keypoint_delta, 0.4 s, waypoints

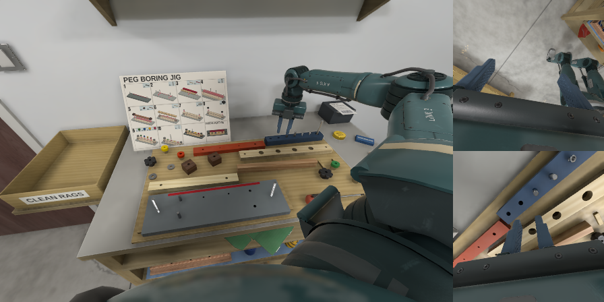R 229 406 576, 0 100 -1, 95 -1 -31, 24. L -558 212 -189, 0 100 0, 81 0 59, 110. Base. Head -36 42. Camera 500, 0 67 74, 100 0 0

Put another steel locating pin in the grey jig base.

R532501529503499505501499501 L500500500 B499500500
